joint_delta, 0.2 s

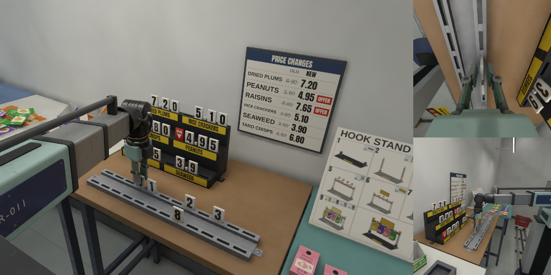R joints 73 83 101 101 0 -83 -73, 240 -629 55, 0 0 -100, -1 -100 0, 20. Torso joints 689. Base. Camera -296 -53 612, 41 -78 -46, -87 -49 5

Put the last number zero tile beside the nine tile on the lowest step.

R500500500500500500500480 B500500500
